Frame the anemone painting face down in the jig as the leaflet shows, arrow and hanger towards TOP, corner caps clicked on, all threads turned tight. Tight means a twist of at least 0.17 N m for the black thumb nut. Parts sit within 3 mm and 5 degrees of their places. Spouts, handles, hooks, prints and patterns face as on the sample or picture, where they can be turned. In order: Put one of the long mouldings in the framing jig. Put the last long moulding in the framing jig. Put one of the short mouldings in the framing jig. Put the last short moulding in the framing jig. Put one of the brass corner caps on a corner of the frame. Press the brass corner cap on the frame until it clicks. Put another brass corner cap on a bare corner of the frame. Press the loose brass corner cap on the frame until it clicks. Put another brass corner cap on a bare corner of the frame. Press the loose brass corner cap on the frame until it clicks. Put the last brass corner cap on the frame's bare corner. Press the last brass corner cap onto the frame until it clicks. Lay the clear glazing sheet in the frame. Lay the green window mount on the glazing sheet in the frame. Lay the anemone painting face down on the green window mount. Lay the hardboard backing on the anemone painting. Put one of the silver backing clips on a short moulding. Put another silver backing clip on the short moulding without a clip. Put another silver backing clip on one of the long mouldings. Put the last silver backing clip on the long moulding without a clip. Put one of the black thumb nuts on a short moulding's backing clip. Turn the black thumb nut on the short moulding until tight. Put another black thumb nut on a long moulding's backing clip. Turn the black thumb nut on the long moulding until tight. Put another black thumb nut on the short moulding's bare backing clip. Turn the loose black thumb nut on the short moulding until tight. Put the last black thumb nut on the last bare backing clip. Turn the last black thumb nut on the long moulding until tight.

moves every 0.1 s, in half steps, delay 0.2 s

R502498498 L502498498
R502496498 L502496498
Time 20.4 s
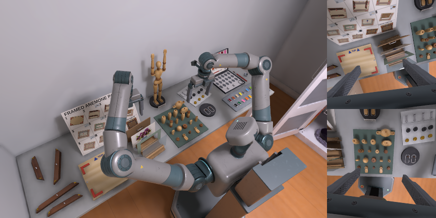C550 R556713454500600500588500548128e637663473 L460706404500600500587500548128e463672326

R502490498e498494502 L502490498e500492504
R502482498e498484502 L504480500e500482504
R504470498e498472502 L504468500e500470504
R504460500e498462502 L504458500e500460504
R504450500e498454502 L504448498e500452504
R502440500e498448500 L502440498e500444504
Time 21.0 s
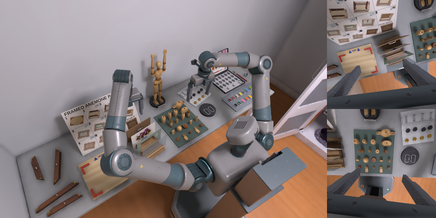C550 R556711454500600500588500548128e637661473 L460703404500600500587500549128e463670326

R502430498e496442498 L502430498e502440506
R502430498e496442498 L502430498e502438506
R504434498e498442500 L504434498e502440506
R504440500e498444502 L504440500e500442504
R504442500e498444502 L504440500e500442504
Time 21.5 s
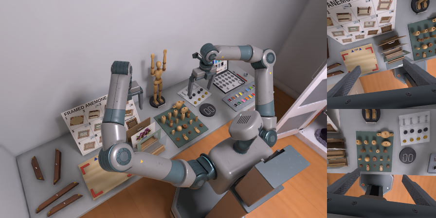C550 R556700454500600500588500548128e637650473 L460692404500600500587500549128e463659326

R502442500e498444502 L502440500e500442504
R502444498e498446502 L502442498e498444502
R502442498e498446502 L502440498e500444502
R502442498e498446502 L504442498e500444502
R504444498e498446502 L504442498e500444504
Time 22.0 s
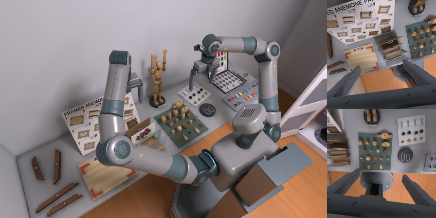C550 R556688454500600500588500548128e637639472 L460680404500600500587500548128e463648327

R504444498e498446502 L504444500e498444504
R504442498e498446502 L502442500e498444504
R502442500e498446502 L502442500e498444504
R502442500e498446502 L502442498e500444502
R502444500e498446502 L504442498e500444502
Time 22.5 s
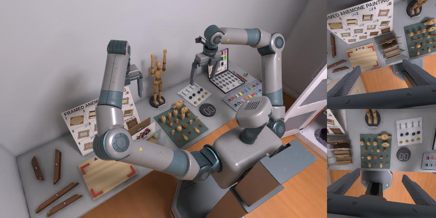C550 R556677454500600500588500548128e637628473 L460670404500600500587500548128e463637327

R504442498e498446502 L504440498e500444504
R504442498e498446502 L504440498e500444504
R504444498e498446502 L504442498e498444504
R504442498e498446502 L504442498e498444504
R502442500e498444502 L504442498e500444504
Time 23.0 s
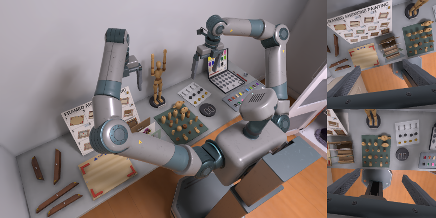C550 R556666454500600500588500548128e637617473 L460658404500600500587500548128e463626326

R502442498e498446502 L502442500e500442504
R502442498e498446502 L502442500e500442504
R504442498e498446502 L504440500e500442504
R504442500e498446502 L504440498e500444504
R504442500e498446502 L504442498e500444504
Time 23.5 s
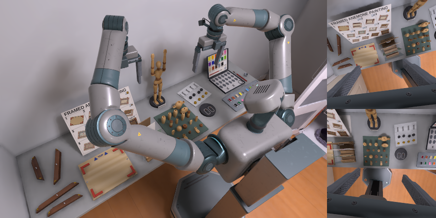C550 R556655454500600500588500548128e637606473 L459648404500600500587500548128e463615326

R504442500e498446502 L504442498e498444504
R504442498e498444502 L504442498e498444504
R504444498e498444502 L504442498e498444504
R504450498e498446504 L504448498e498446502
R504458498e498452506 L504456498e496450500
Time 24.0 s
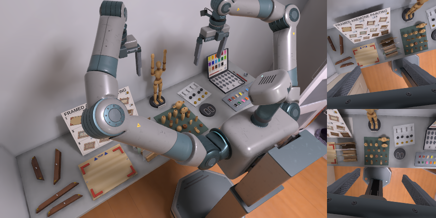C550 R556644454500600500588500548128e637595473 L460637404500600500587500548128e463604326

R504468498e498464506 L502468498e496462502
R502480498 L502480498
L502488500
hold
L504494500
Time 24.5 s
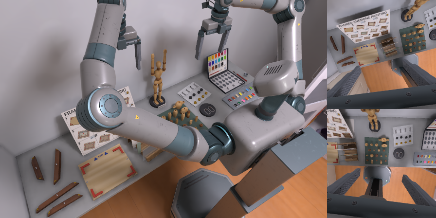C550 R556637454501600500588500548128e637586473 L460629404500600500587500548128e463595326

hold
hold
hold
B499504500
B496514500
B492529500
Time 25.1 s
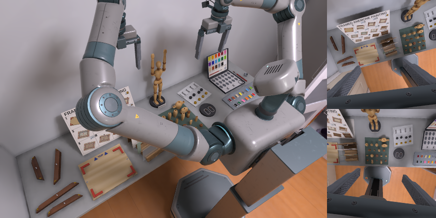C550 R556636454500600500588500548128e637586473 L460629404500600500587500548128e463595326

R497496492 B489542500
B486552500
B484557500
B484558500
B486554500
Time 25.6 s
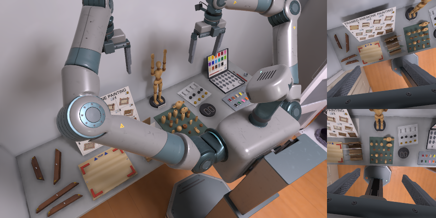C550 R545636443500600499588500548128e625586461 L448628393500600500587500548128e451595314

B488546500
B491535500
B494521500
B498508500
hold
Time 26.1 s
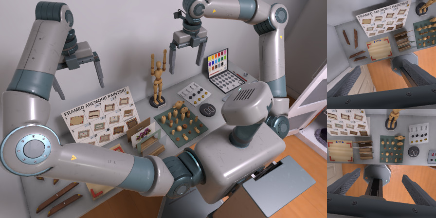C550 R524636423501600500588499548128e607586443 L428629373501600500587499548128e432594296

hold
hold
hold
hold
hold
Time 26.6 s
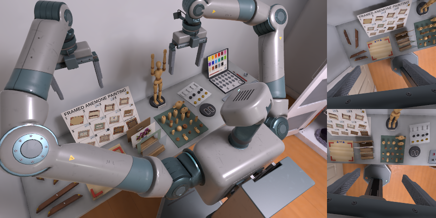C550 R525636424500600499588500548128e605586442 L428628373500600500588500548128e430595295

hold
hold
hold
hold
hold
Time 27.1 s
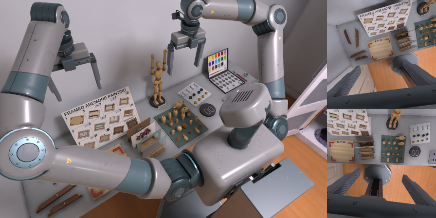C550 R524636423500600500588500548128e605586441 L427628372500600500587500548128e430595294

hold
hold
L504498500
L504500502
L500506506500498500500
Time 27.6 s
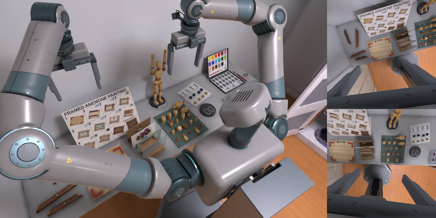C550 R523636422501600500588500548128e605586441 L427628372500600500587500548128e430595294

L497512510500496498500
L493520514500494498500
L491526517502494496500e481520517
L488532523502492496500e474528520
L484540527502490494500e470534522
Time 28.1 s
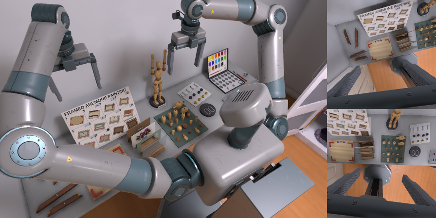C550 R524636423500600500588500548128e605586441 L426630374501600500587499550128e430595295

L482548529502488494500e470536524
L480556533503486492500e468540524
L477562534503484492500e468544526
L475568536503482492500e466550526
L473576536503478490500e464556525
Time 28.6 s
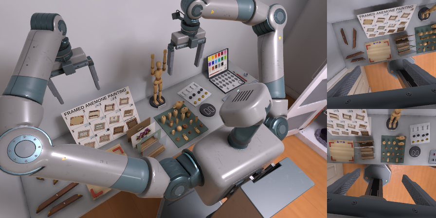C550 R524636423500600500588500548128e605586441 L422639379505600501583495556128e424601299

L471582536503476490500e462560523
L469590534503474490500e462564519
L467596534501474490500e462570519
L466604530501472488500e463574517
L464608527501470488500e465578515
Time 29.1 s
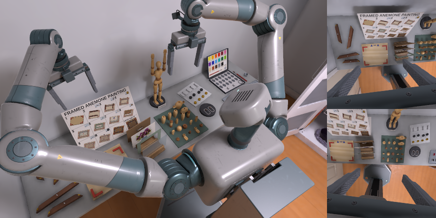C550 R524636423500600500588500548128e605586441 L416654386511599504574489567128e417612303

L464614523501466488500e467580506
L463618517501464490500e470582502
L461622511501462490500e470588498
L460626505499460490500e475586492
L458628497497458490500e477590490
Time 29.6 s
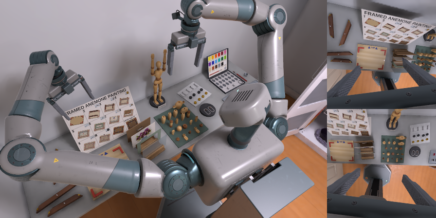C550 R524636423500600500588500548128e605586441 L409675392518598507557484580128e411627305

L459630489497458490500e481584485
L457630483497456492500e486580477
L458632473494456494500e488582473
L457630465494454496500e493576465
L457628455492454495500e495574465
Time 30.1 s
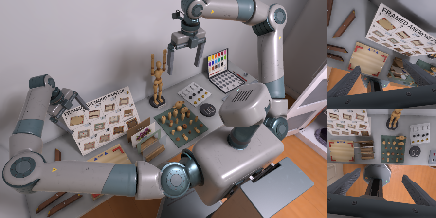C550 R524636423500600500588500548128e605586441 L400701391523597511532482593128e406644302

L456624449492454497500e499564460
L456620441492454497500e501562456
L457616433492456499500e504554452
Re492502501 L457612427492456501500e508550452
L458604421490456503500e510542453
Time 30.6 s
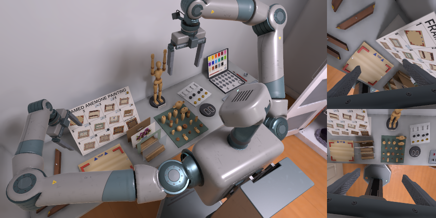C550 R524636423500600500588500548128e605586441 L391726383522597513501487599128e405657294

L458598417490458505500e511540455
L458590413490460505500e512532453
L461584411490462505500e514526453
L461576409489462507500e513520455
L465568409489464507500e513516457
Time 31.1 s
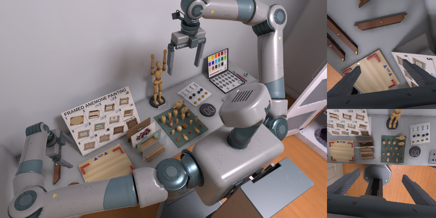C550 R524636423500600500588500548128e605586442 L383747368518598512472493596128e407666284

L465558409489468509500e513512461
L467550411489470509500e513508463
L468544413489472509500
L472538418489474509500
L474532424491476509500
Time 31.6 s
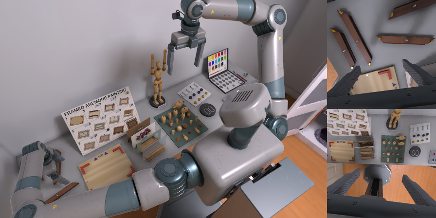C550 R524636423500600500588500548128e605586442 L375761350511599508451498587128e410669275

L477526430491480509500
L479522436493482508500
L482518443493484508500
L484514449494486506500
L487508457496490506500
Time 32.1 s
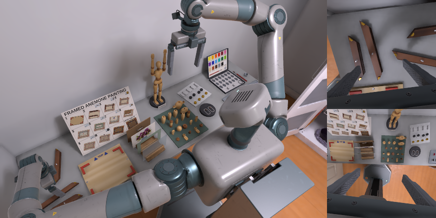C550 R524636423500600500588500548128e605586442 L370768336504600504438500578128e412668269

L490506467496492504500
L494504475498494504500
L497502484
L499500490
L500498494500498502500
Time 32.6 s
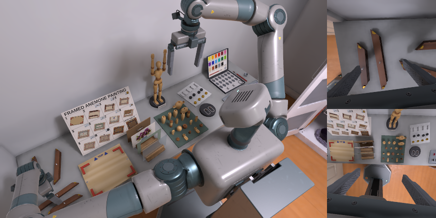C550 R524636423500600500588500548128e605586442 L367771328501600501432500573128e414667266

hold
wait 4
L504496500
L504494500
hold
hold
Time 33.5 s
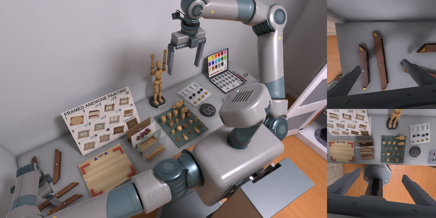C550 R524636423500600500588500548128e605586442 L366771326500600500431500572128e414667265

hold
L508512501500502500460
L510528501498502500460
L512542501498502500460
L508546499498500500460
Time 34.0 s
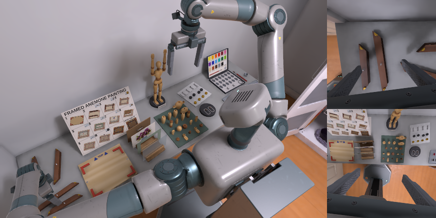C550 R524636423500600500588500548128e605586442 L367772327500600500431500573108e414667265

L506542498500500500460
L504534500500500500486
L502520500
hold
hold
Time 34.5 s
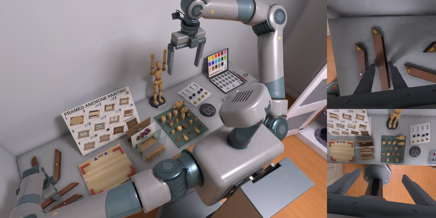C550 R524636423500600500588500548128e605586442 L368780327500600499431501573040e413670268

hold
L502498500502500500460
hold
hold
L502498500500500500500
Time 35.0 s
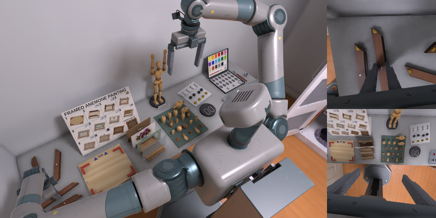C550 R524636423500600500588500548128e605586442 L368781327500600500431500573023e413670268

hold
hold
hold
L504472500
L504446500
L506418502500508500500
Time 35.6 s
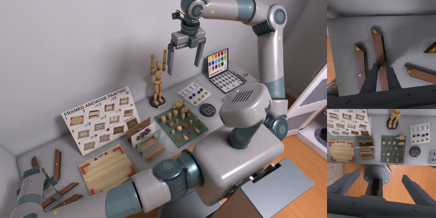C550 R524636423500600500588500548128e605586442 L368781327500600499431501573023e413670269

L510406505500518500500
L515416511500532500500
L519434515500542500500
L522456522500548500500
L526470524500552500500
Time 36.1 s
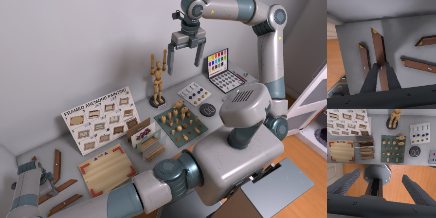C550 R524636423500600500588500548128e605586442 L369767328500600500439500579023e414666264

L528480528500554500500
L530488528500554500500
L532492530500554500500
L534496531500554500500
L534496533500554500500
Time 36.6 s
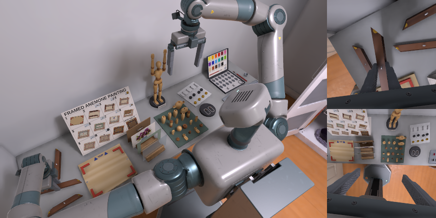C550 R524636423501600500588500548128e605586442 L374762333500600500471500596023e415666264

L534498533500554500500
L534496533500552498500
L534496533500552498500
L534496531500552500500
L534498533500554500500
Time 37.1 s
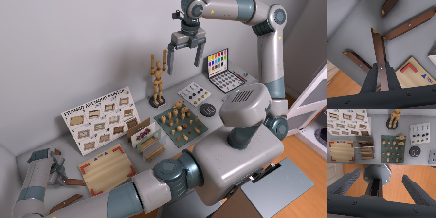C550 R524636423500600500588500548128e605586442 L380762339500600500507500600023e414667266

L534498533500554500500
L534498533500554500500
L534496531500554500500
L534496531500554500500
L534496531500554500500
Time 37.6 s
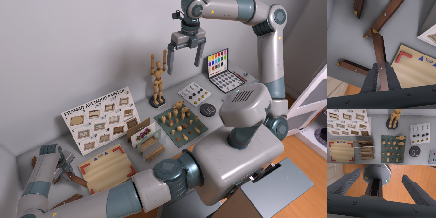C550 R524636423500600500588500548128e605586442 L386762346500600500542500591023e412668269

L534498533500554500500
L532498532500552500500
L534498533500552500500e490504525
L534498533500552500500
L534496533500554500500
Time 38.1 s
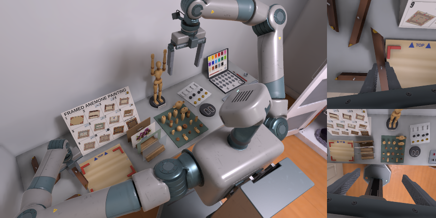C550 R524636423500600500588500548128e605586442 L392762352500600499571500570023e411670273

L534496531500554500500
L534496531500554500500
L534496531500554500500
L532496532500554500500
L534498533500554500500
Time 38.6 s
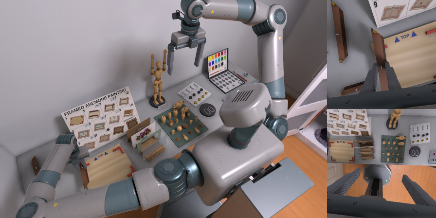C550 R524636423500600500588500548128e605586442 L398762359500600499592500540023e409671277

L534498533500554500500
L534498533500552500500
L532496530502552500500
L534496533502554498500
L534498531500554500500
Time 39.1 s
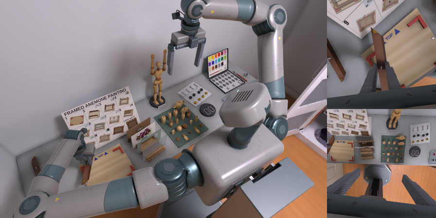C550 R524636423500600500588500548128e605586442 L404762365500600499600500505023e408673283

L534500533500554500500e493506540
L532502532500554500500
L530504530500554500500
L530508526500554500500
L528514526500552500500
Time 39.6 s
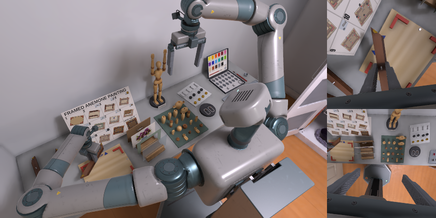C550 R524636423501600500588500548128e605586442 L409762372500600500595500468023e407674289

L526518524500552500500
L526524524500554500500
L524526522500554500500
L523528520502552500500
L521526520502548500500
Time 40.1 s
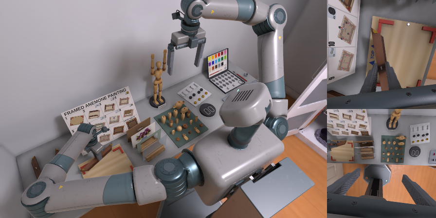C550 R524636423500600500588500548128e605586442 L414766377500600499577500437023e406676295

L515520513502534500500
L512510507500520500500
L506502502
hold
hold
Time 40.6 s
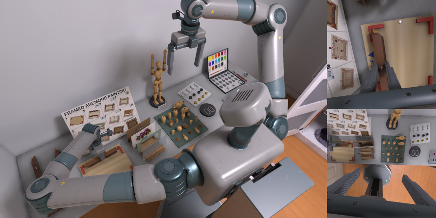C550 R524636423500600500588500548128e605586442 L417771380500600500559500419023e406679299

hold
L504510498502500498500
L504522496504500496500
L502528496506500494500e500502494
L500524498507500492500
L498516498
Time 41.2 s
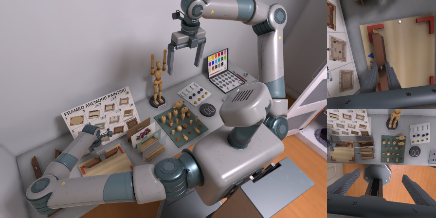C550 R524636423500600500588500548128e605586442 L417773380501600501558500419023e406680299

L496508496
L496504496500500500500
L496504496498500504500
L498508498495500508500
L498510500493500510500
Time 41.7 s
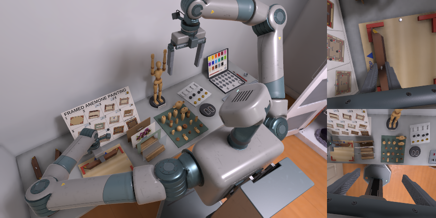C550 R524636423500600500588500548128e605586441 L417776379504600503558500419023e406679297

L498510502
L500506504
L500502504
hold
hold
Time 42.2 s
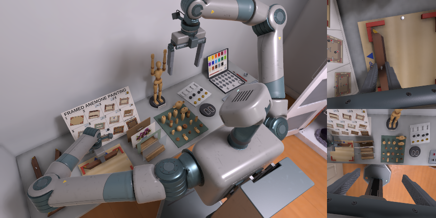C550 R524636423500600500588500548128e605586441 L416778380500600500558500419023e406681300

hold
hold
L502498500500500502515
hold
hold
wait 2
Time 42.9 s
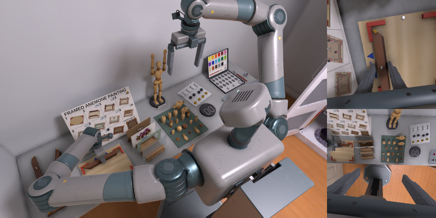C550 R524636423500600500588500548128e605586441 L416778380500600500558500419038e406681301

hold
L502474498
L500450498
L492420497500494500500
L482408497500486500500
L460418493500474500500
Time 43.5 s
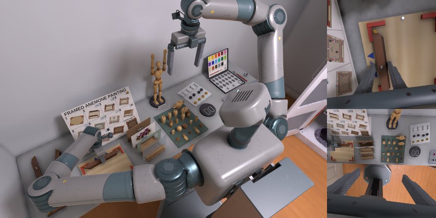C550 R524636423500600500588500548128e605586441 L416775380500600500558500419038e406680300

L439442489500462500500
L419466486500454500500
L409484485500450500500
L403492485500450500500
L401496485500450500503
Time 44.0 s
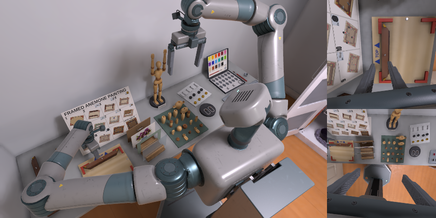C550 R524636423500600500588500548128e605586441 L408762379500600500572500430038e406675296

L401496483500448500500
L401496483500448502500e497494510
L401496483500448502500
L399496484500450502500
L401496485500450502500
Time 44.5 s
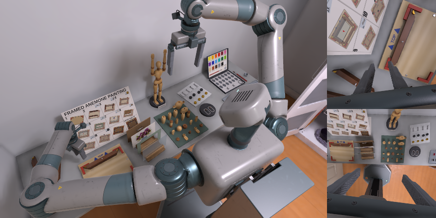C550 R524636423500600500588500548128e605586441 L388761376501600500591499459041e406675294

L401498485500450502500
L403500485500450502500
L405506485500450502500
L411520483500448502500
L419534486500450502500
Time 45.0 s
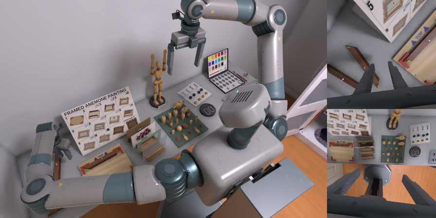C550 R524636423500600500588500548128e605587441 L369762372501600500600499492041e405675298

L433544487500454502500
L447544490500462502500
L466532493500474502500
hold
hold
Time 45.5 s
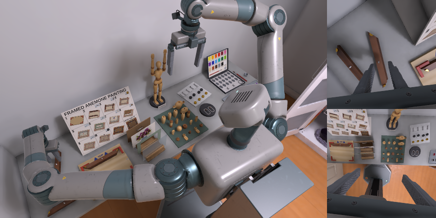C550 R523636423500600500588500548128e605587441 L353768370501600500597499524041e405679306

hold
hold
hold
L504512498
L506528498
